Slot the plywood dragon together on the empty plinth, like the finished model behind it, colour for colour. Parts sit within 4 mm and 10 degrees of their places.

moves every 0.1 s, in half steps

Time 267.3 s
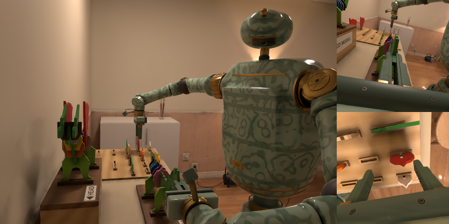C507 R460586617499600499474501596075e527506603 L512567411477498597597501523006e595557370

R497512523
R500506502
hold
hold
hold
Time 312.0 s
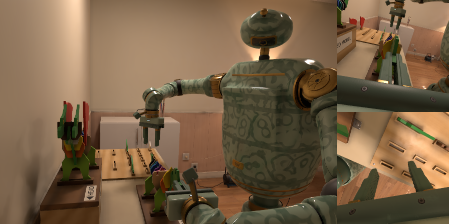C507 R485574535500600499420501560056e517508597 L512567411477499597597501523006e595556370

R486514606500524500500
R486514606502524501500
R488514606502524501500
R488514606500524500500
R486514606500524500500
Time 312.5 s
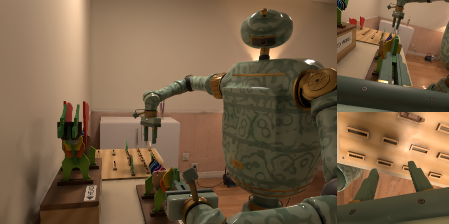C507 R481578563500600499435501576056e534501606 L512567411477499597597501523006e595556370

R488516608500524500500
R490514607500524502500
R490514607502524501500e529494510
R492514607502524500500e522500507
R492516607500524500500e515500505
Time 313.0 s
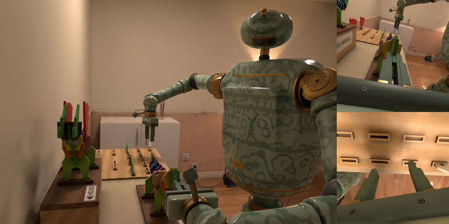C507 R479582591500600499453501588056e542498609 L512567411477499597597501523006e595557370

R492518607500524502500e507502503
R494522606500522502500
R494522604500522502500
R494524604502524500500
R494524598502522500500
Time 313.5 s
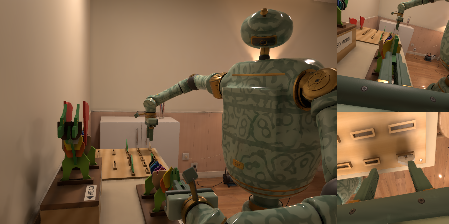C507 R477589619500600499473501596056e542500609 L512567411477499597597501523006e595557370

R496520563
R499512523502504501500
R500506500
hold
R500500498500500500500
hold
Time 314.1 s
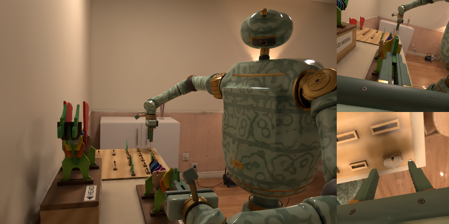C507 R477591624499600499476500597056e539501608 L512567411477499597597501523006e595557370

R500502500
R502522500
R502544501
R500552500
R500546500
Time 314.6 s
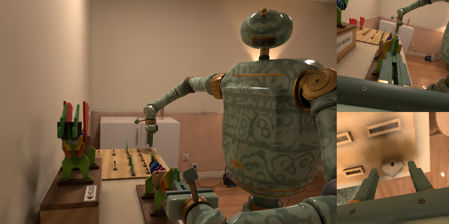C507 R477600624499600499476501597056e535504607 L512567411477499597597501523006e595557370

R502532500
R502516500
R500504500498500500500
hold
R500500500500500500500
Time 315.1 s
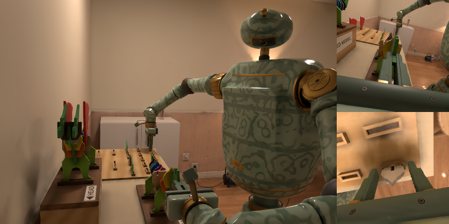C507 R477603624499600499476501597056e532505606 L512567411477499597597501523006e595557370

R500500500500500500460
R502500500500500500460
R502498500500500500460
R502498500500500500490
R500500502500500500490
R500500502500500500490
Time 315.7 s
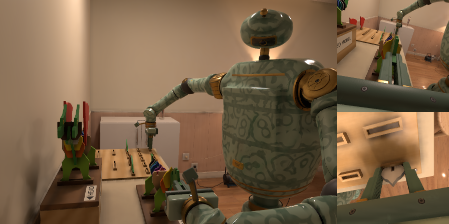C507 R477603624499600499476501597039e532505606 L512567411477499597597501523006e595557370

hold
hold
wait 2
R500476500
R502454491
R506452455500490500500
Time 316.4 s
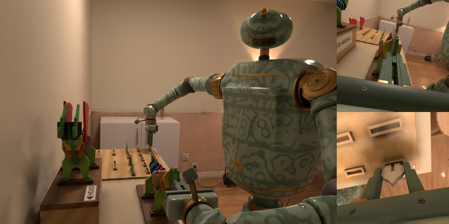C507 R477597623499600499476501597039e535503607 L512567411477499597597501523006e595557370

R506466414500482500500e536484514
R508472393500478500500
R507472391498476500500
R509472391498476499500
R509472391500476498500
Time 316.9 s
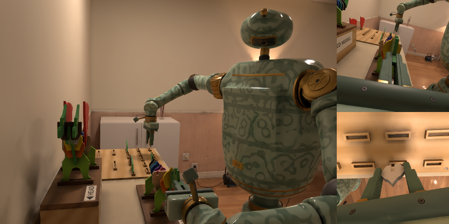C507 R479590595499600499456500590039e542500609 L512567411477499597597501523006e595557370

R509472391500476498500
R509472391498476500500
R509472391498478500500
R512474392500478498500
R513474392500476498500
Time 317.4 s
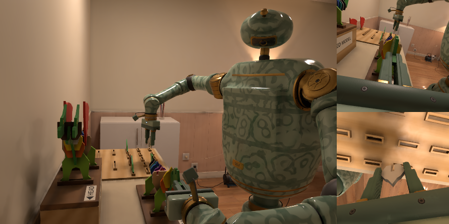C507 R481582567500600499438500579039e537500607 L512567411477499597597501523006e595557370

R513474392500476500500
R514474394498476500500
R516474393498476499500
R515474392500476498500
R513474392500476500500e432524456
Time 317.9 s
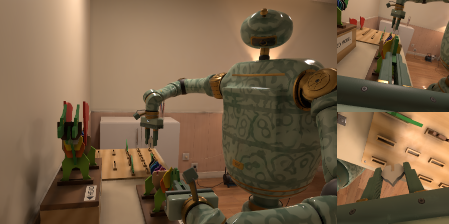C507 R485576538500600499422500563039e524506601 L512567411477499597597501523006e595557370

R515474392500476500500e428518447
R516474393500476500500
R518476393500476500500
R518476393498478500500
R520476393498476499500
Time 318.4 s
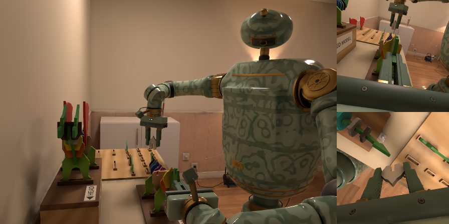C507 R489569510500600499411500545039e504511584 L512567411477499597597501523006e595557370

R522476394500476498500
R522478394500476500500
R522478392498476500500
R522478392498476500500
R522478394500476500500
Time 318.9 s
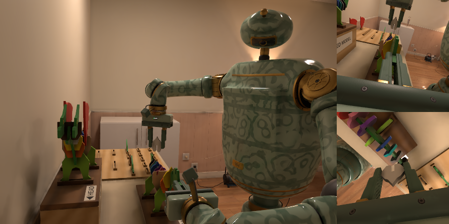C507 R495563482500600500403500524039e490511557 L512567411477499597597501523006e595557370

R522478394500476500500
R522478394498476500500
R524478394498476500500
R527478395498476500500
R527478395498476500500
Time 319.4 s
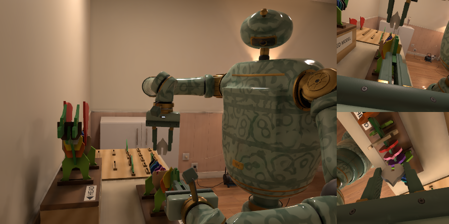C507 R501558454501600500400501502039e486507527 L512567411477499597597501523006e595557370

R526480393498476500500
R528482393498476500500
R528484395498476500500
R528484395498476500500
R526488401498478500500
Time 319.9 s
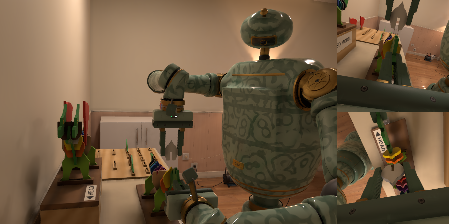C507 R508553426501600501402501480039e494501499 L512567411477499597597501523006e595557370

R516500437498486500500
R505512476
R498512500
R499506502
hold
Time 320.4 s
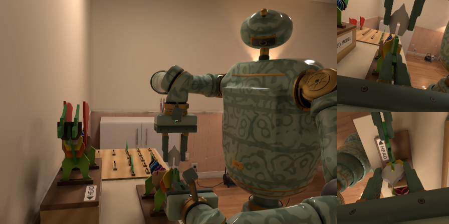C507 R509555420501600500403501476039e498501492 L512567411477499597597501523006e595557370

hold
R501502498498500500500
R501506496
R501512498
R502518500
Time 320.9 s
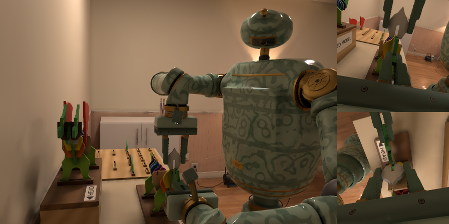C507 R510557419501600499403500476039e499502492 L512567411477499597597501523006e595557370

R502522501
R500522502
R500520502
R502516501
R500512502
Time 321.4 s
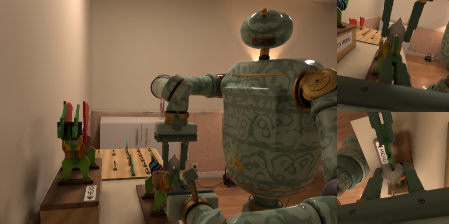C507 R510561419501600499403500476039e499505492 L512567411477498597597501523006e595557370

R498514500
R499520502
R500526502e500524502
R500530502
R500530502
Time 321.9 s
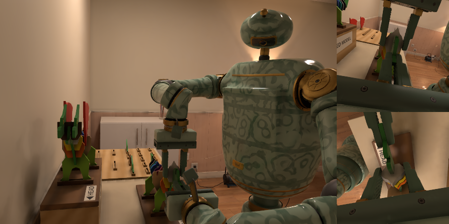C507 R510567419501600499403501477039e499509492 L512568411477499597597501523006e595557370

R500520502
hold
hold
R500504502
R500500502500500500515
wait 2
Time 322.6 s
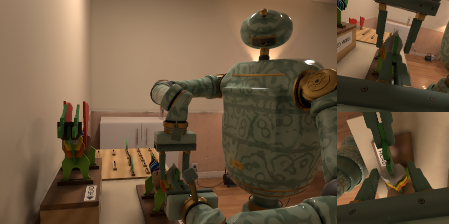C507 R510568420501600499403500476054e499510492 L512567411477499597597501523006e595557370

hold
hold
hold
R500466500
R497438507500502500500
R479440540500512500500
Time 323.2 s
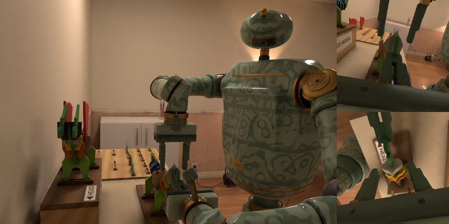C507 R509560421501600499403500478054e498506492 L512567411477499597597501523006e595557370

R458462576500524500500
R449478596500532498500
R448488601502534500516e461506598
R450502600502534500500
R450516600502534500500
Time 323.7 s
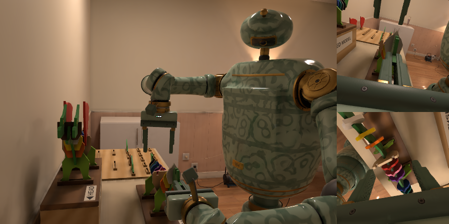C507 R496556445500600498400501506070e488505515 L512567411477499597597501523006e595557370

R452524602502534500500
R454524601502534500500
R457524603502532500500
R457526603502532500500
R458526602502534500500
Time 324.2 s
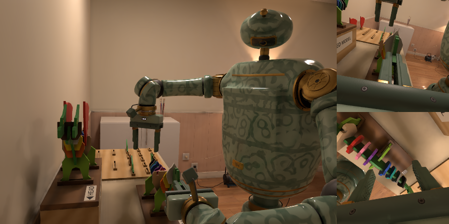C507 R484563472500600499407501536070e487509543 L512567411477499597597501523006e595557370

R460524602500534500500
R460522602500534500500
R461524604502532500500
R463524603502532500500
R465524603502534501500
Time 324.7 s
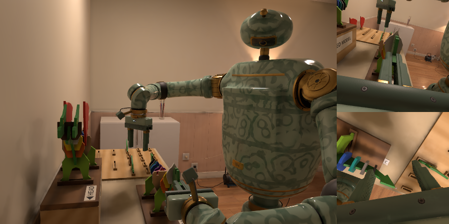C507 R473570499500600499422501562070e494512567 L512567411477499597597501523006e595557370

R467524602500534502500
R467524604500532500500
R467524604500532500500
R467524604502534501500
R471524603502534501500
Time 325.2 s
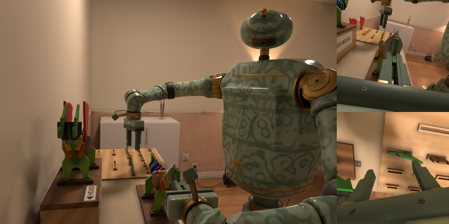C507 R465576527500600499444500583070e505512585 L512567411477499597597501523006e595557370

R473526605500534500500
R475532604500532500500
R475538603500532500500
R476542600502532501500
R479546593502528501500
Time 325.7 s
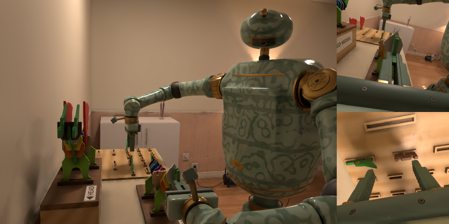C507 R458586554500600500471500596070e515511594 L512567411477499597597501523006e595557370

R489552558500518502500
R497554521
R502536500
R501512498
hold
hold
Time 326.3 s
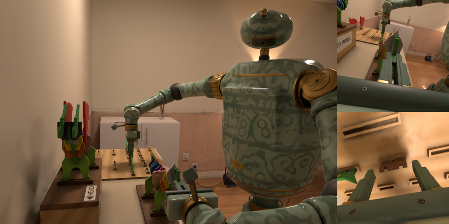C507 R457595559499600499476500597070e515514594 L512567411477499597597501523006e595557370

R500514500
R500528502500500498500
R502534501
R502528500
R502518500
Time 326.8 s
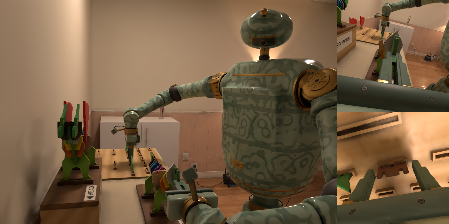C507 R457602559500600499476501597070e514516593 L512567411477499597597501523006e595557370

R500508500
R500502500
hold
R502500500500500500460
R500500500500500500460
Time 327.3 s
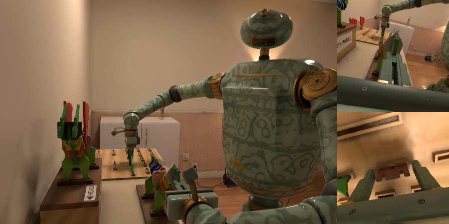C507 R457603559500600499476501597062e514517592 L512567411477499597597501523006e595557370

R500500500500500500460
R500498500500500502490
R500498500500500502490
R500500500500500500490
hold
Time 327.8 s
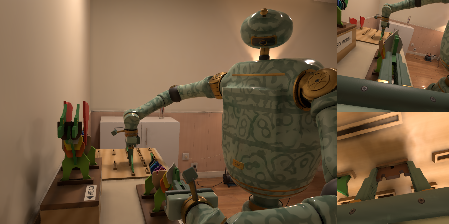C507 R457603559500600500476500597053e514517592 L512567411477499597597501523006e595557370

hold
hold
hold
R500460500
R501422496500498500500
R507408476500492500500
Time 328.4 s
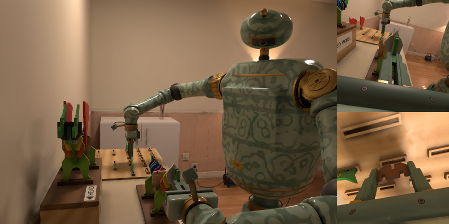C507 R457593558499600499475500597053e515514594 L512567411477499597597501523006e595557370

R513416450500486500500
R519432424500478500500
R523448406500472498500
R525458397500470498500
R527464395500468498500
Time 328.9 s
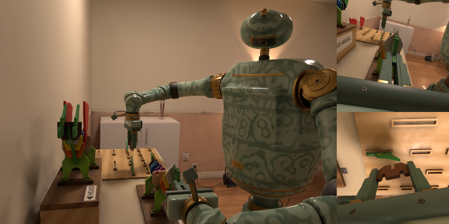C507 R462578536500600499454500589053e511512591 L512567411477499597597501523006e595557370

R528468395500468500500
R530470394500468500500e455500447
R532470394500468500500e453496441
R533472396498468499500
R535472397498470499500
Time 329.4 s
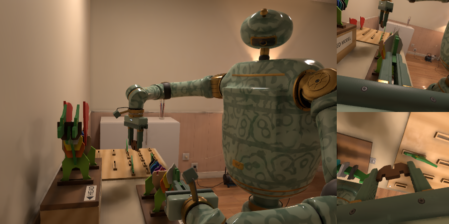C507 R470570508500600499430500572053e499512577 L512567411477499597597501523006e595557370

R535472397500468500500
R535472397500468500500
R537472397500468500500
R540470398498468500500
R540470398498470500500
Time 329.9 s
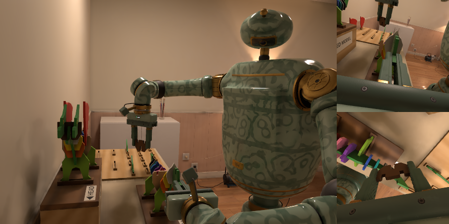C507 R480562481500600500413500549053e489510555 L512567411477499597597501523006e595557370

R540472398498470500500
R542472400500468500500
R542470402500468500500
R544470401498470500500
R544472399498470499500
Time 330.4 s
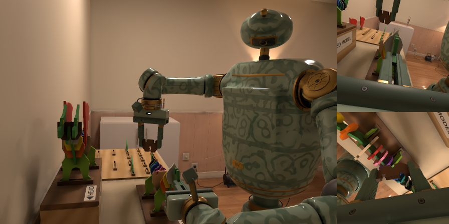C507 R491555454500600500402500522053e486505529 L512567411477499597597501523006e595557370

R546472401498468500500
R546474401498468500500
R549474402498470500500
R549484402498470500500
R551492402498468500500e546496401
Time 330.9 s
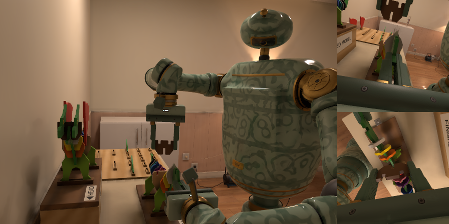C507 R503550428500600500400500493053e493499502 L512567411477499597597501523006e595557370

R553502401498468500500
R550510408498470500500
R531514441498482500500
R511514479498494500500
R498510500
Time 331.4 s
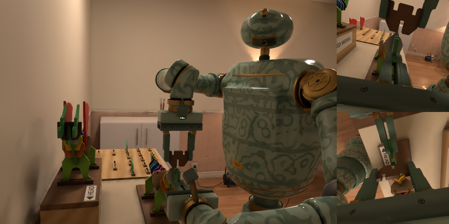C507 R512552412501600499403500476053e504500484 L512567411477499597597501523006e595557370

hold
hold
hold
R500502500
R500508500
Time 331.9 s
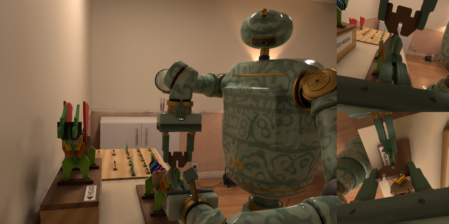C507 R512553412501600499403500477053e504500485 L512567411477499597597501523006e595557370

R502518500
R502526500498498500500
R502524501
R500518502
R500514502
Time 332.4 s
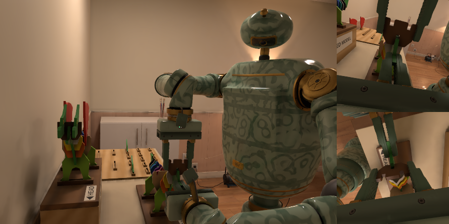C507 R512558412500600498403500476053e503504485 L512568411477499597597501523006e595557370

R498512500
R500516500
R500520500
R500522502
R500522502
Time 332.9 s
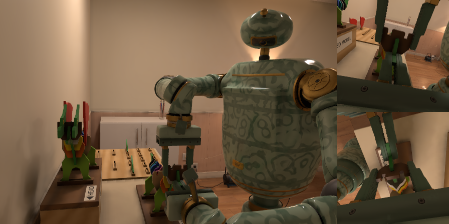C507 R511562412501600498403500476053e503506485 L512568411477499597597501523006e595557370

R500514502
R500508502
hold
hold
R500504502
R500500502502500500515
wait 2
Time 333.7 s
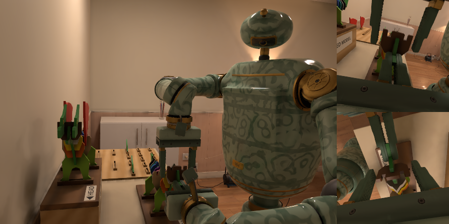C507 R511563412501600499403501476068e504506485 L512567411477499597597501523006e595557370

hold
hold
hold
R500462500
R497432507
R485442541
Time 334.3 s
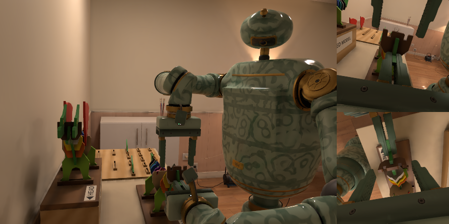C507 R511554413501600499403500476068e503502485 L512567411477499597597501523006e595557370

R471476577e450494574
R463496595
R462504599
R464510599
R464516599
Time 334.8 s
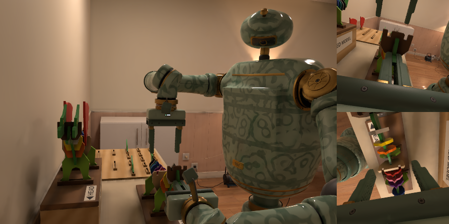C507 R501554438500600498403500476068e491501508 L512567411477499597597501523006e595556370

R462520599
R461522598
R463522597e486518598
R463522597
R463522597
